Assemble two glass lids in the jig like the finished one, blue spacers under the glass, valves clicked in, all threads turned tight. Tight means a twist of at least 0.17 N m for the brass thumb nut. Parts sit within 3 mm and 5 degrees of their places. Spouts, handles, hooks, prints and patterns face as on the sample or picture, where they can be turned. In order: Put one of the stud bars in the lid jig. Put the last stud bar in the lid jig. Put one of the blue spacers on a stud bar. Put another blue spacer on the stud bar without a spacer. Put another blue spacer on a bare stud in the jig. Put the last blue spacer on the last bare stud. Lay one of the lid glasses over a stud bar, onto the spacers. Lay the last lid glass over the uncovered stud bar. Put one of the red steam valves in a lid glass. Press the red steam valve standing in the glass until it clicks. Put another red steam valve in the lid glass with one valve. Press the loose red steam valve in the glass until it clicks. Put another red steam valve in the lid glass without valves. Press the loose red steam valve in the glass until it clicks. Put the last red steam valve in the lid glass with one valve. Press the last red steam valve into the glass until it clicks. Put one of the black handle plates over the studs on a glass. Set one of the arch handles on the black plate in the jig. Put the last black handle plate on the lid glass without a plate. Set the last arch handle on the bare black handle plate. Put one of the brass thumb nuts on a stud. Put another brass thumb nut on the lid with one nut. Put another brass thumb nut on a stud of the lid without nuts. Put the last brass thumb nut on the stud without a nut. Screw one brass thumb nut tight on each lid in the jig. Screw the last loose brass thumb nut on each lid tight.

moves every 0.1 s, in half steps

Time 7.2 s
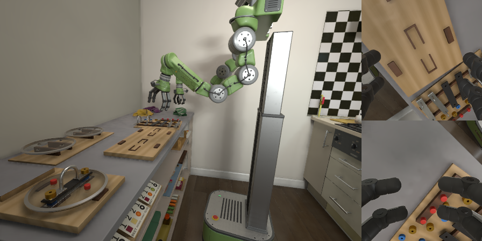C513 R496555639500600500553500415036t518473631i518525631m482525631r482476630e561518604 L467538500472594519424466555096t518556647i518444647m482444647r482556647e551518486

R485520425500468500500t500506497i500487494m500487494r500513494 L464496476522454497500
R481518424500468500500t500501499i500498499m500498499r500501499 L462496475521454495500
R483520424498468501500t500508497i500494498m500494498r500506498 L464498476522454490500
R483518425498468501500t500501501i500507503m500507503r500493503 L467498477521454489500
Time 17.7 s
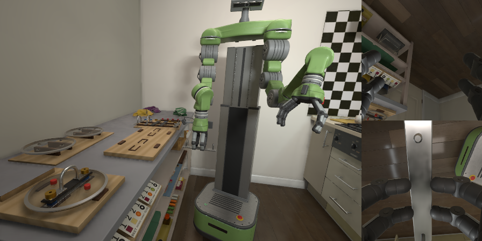C513 R525581438500600500527500596018t518482630i518517630m482517630r482483630e539526514 L608541401473594480560500420096t518556647i518444647m482444647r482556647e631522479

R501514502e499518496 L501514502e499518496
L501502502
hold
R499498504 L499498504
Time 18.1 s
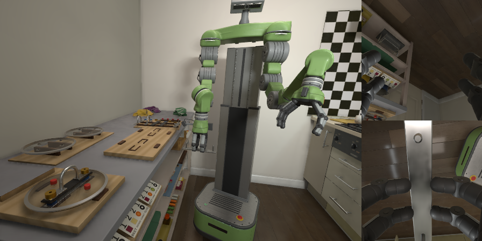C513 R525582438500600500527500596018t518482630i518517630m482517630r482483630e539529514 L608542401473594480560500420096t518556647i518444647m482444647r482556647e631525479

hold
hold
R489496504500492500500
R473494509500482500500
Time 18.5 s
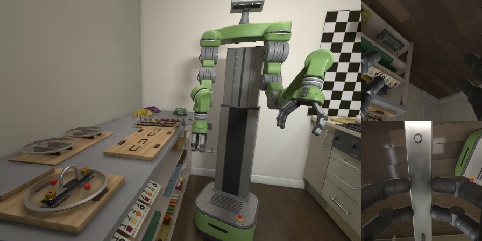C513 R524582438500600500523500597018t518482630i518517630m482517630r482483630e539529514 L608542401473594480560500420096t518556647i518444647m482444647r482556647e631525479

R452490514500470500500
R433488520500456500500
R418484526500446500500
R410484528500442500500
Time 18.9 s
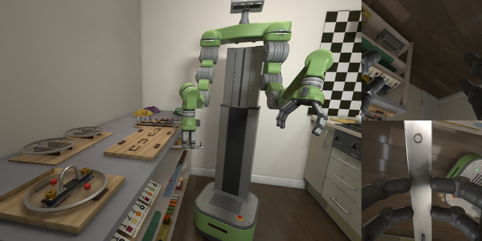C513 R509580442501600500490500599018t518482630i518517630m482517630r482483630e533528515 L608542401473594480560500420096t518556647i518444647m482444647r482556647e631525479

R408484527500440500500
R407486525500438500500
R408490527501436502500
R408496527499438503500i500490495r500509496
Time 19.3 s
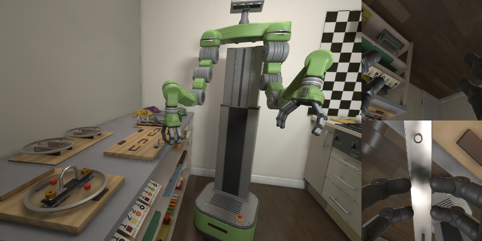C513 R489578447501600500447500585018t518482630i518517630m482517630r482483630e525526515 L608542401473594480560500420096t518556647i518444647m482444647r482556647e631525479

R408498527498438501500
R408498527500438500500
R408498527501438502500
R410498526501438502500
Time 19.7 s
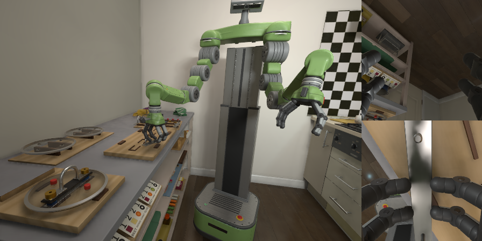C513 R469578452501600501415500553018t518482630i518517630m482517630r482482630e515522515 L608542401473594480560500420096t518556647i518444647m482444647r482556647e631525479

R414498527499440503500
R420502525498444501500
R437512519498458501500
R460520512501472502500
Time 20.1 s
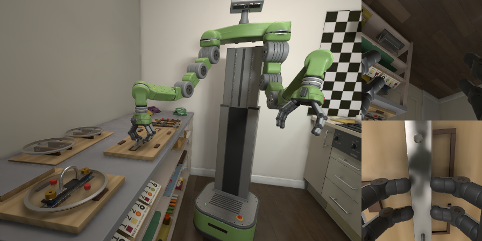C513 R454580456501600500402501520018t518482630i518517630m482517630r482483630e506515514 L608542401473594480560500420096t518556647i518444647m482444647r482556647e631525479

R484518508501486502500
hold
R503498501498500501500
R503496501
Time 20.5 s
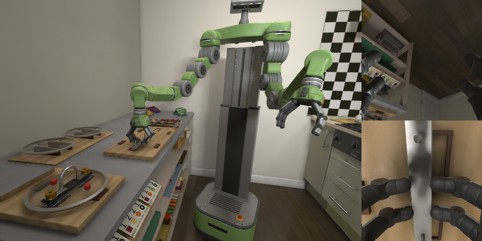C513 R452582456500600500401500516018t518482630i518517630m482517630r482482630e504514514 L608542401473594480560500420096t518556647i518444647m482444647r482556647e631525479

hold
R497498509
R492500515498504501500
R490502520
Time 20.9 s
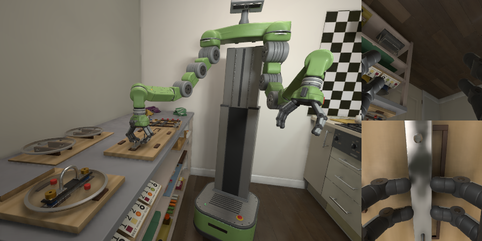C513 R451582458500600499402500517018t518482630i518517630m482517630r482482630e504515515 L608542401473594480560500420096t518556647i518444647m482444647r482556647e631525479

R490502520498504501500
R493502517498504501500
R498502511
R499502504
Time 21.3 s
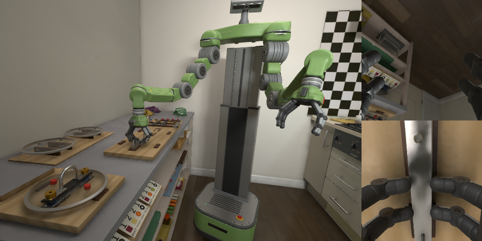C513 R450583461500600498402500519018t518482630i518517630m482517630r482482630e504517517 L608542401473594480560500420096t518556647i518444647m482444647r482556647e631525479

R501506502
R501506502
R503504501
R503502501
